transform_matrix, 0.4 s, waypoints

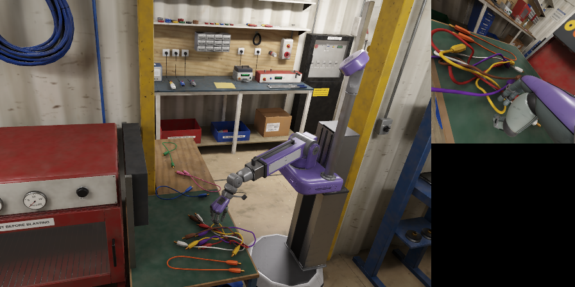R 631 251 35, 0 0 -100, 86 51 0, 27, tips 15 27 122, 24 68 123, 7 69 123, -9 31 78, -19 32 71. Base. Camera 1098 1494 1157, -28 -85 -45, -96 28 8
matrix: -0.510 0.860 -0.001 0.631 0.860 0.510 -0.002 0.251 -0.001 -0.002 -1.000 0.035; gripper: 0.027; thumb: 0.015 0.027 0.122; index: 0.024 0.068 0.123; middle: 0.007 0.069 0.123; ring: -0.009 0.031 0.078; little: -0.019 0.032 0.071
base: 0.000 0.000 0.000

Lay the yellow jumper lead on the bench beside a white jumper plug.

matrix: -0.509 0.861 -0.002 0.631 0.861 0.509 -0.002 0.251 -0.001 -0.003 -1.000 0.020; thumb: 0.015 0.027 0.123; middle: 0.006 0.069 0.122; little: -0.018 0.033 0.071
